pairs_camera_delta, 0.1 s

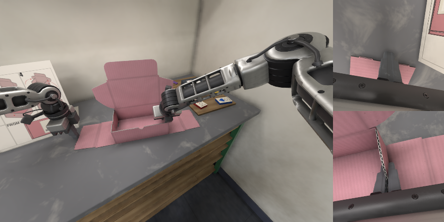R -13 31 593, -14 31 94, 97 -15 19, 3. L -384 104 517, -2 76 65, -24 -64 73, 0. Base. Head -11 39. Camera 1217, 0 -78 -63

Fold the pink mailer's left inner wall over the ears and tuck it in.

R: position x=+0 y=+12 z=+12 rotation rx=+1.0 ry=-0.1 rz=+0.0 grip=-3 | L: position x=+13 y=+2 z=+8 rotation rx=+0.0 ry=+0.7 rz=-0.5 | base forward=+0 left=+0 turn_left=+0.0 | head pan=+0.1 tilt=+0.0
